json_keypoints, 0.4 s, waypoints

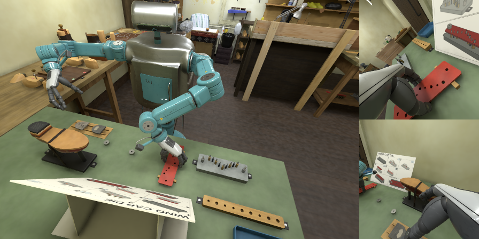R 492 -264 1045, -5 57 -82, 100 9 0, 96, tips 15 -12 123, 21 106 124, 4 106 125. L 565 230 870, 0 0 -100, 0 -100 0, 52, tips 15 -14 124, 24 -81 125, 7 -82 125. Base. Camera 953 332 1478, -73 -16 -66, -26 97 6
{"right": {"points": [498.5, -332.9, 1143.0, 434.4, -269.5, 1044.8, 550.0, -259.3, 1044.5], "thumb": [15.0, -12.0, 123.1], "index": [21.2, 105.7, 124.2], "middle": [4.0, 106.3, 125.3]}, "left": {"points": [564.3, 229.5, 989.6, 564.7, 193.8, 869.5, 564.9, 266.0, 869.7], "thumb": [15.0, -14.3, 124.4], "index": [23.9, -81.4, 125.3], "middle": [6.5, -81.5, 124.9]}, "base": [0.0, 0.0, 0.000]}

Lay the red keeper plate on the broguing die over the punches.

{"right": {"points": [498.5, -332.9, 1143.1, 434.4, -269.5, 1044.9, 549.9, -259.3, 1044.6], "index": [21.2, 105.6, 124.3]}, "left": {"points": [564.3, 229.6, 994.7, 564.7, 200.6, 874.6, 564.8, 259.4, 874.8], "thumb": [15.2, -19.3, 124.5], "index": [23.8, -77.2, 125.3], "middle": [5.8, -77.3, 125.3]}}
